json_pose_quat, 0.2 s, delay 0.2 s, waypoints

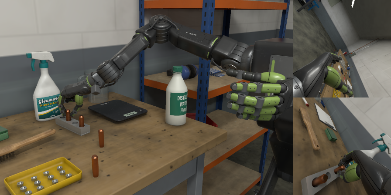R 503 -619 58, 7 -32 -94, 71 -65 27, 9, tips 15 35 124, 24 60 125, 6 58 124, -10 42 57, -21 41 52. L 474 3 289, 55 -82 15, -83 -55 5, 96, tips 15 12 123, 21 -106 124, 4 -106 125, -13 -107 122, -28 -104 102. Camera 941 250 414, -66 -69 -30, -72 69 0
{"right": {"position": [0.503, -0.619, 0.058], "rotation": [0.163, 0.908, 0.385, -0.032], "gripper": 0.009, "thumb": [0.015, 0.035, 0.124], "index": [0.024, 0.060, 0.125], "middle": [0.006, 0.058, 0.124], "ring": [-0.010, 0.042, 0.057], "little": [-0.021, 0.041, 0.052]}, "left": {"position": [0.474, 0.003, 0.289], "rotation": [0.372, 0.582, -0.291, 0.662], "gripper": 0.096, "thumb": [0.015, 0.012, 0.123], "index": [0.021, -0.106, 0.124], "middle": [0.004, -0.106, 0.125], "ring": [-0.013, -0.107, 0.122], "little": [-0.028, -0.104, 0.102]}}

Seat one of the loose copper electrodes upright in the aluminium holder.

{"right": {"position": [0.503, -0.619, 0.056], "rotation": [0.162, 0.908, 0.386, -0.033], "gripper": 0.000, "thumb": [0.017, 0.049, 0.119], "index": [0.022, 0.052, 0.122], "middle": [0.006, 0.054, 0.121], "ring": [-0.010, 0.043, 0.056], "little": [-0.021, 0.041, 0.051]}, "left": {"position": [0.476, 0.003, 0.288], "rotation": [0.372, 0.582, -0.290, 0.662]}}
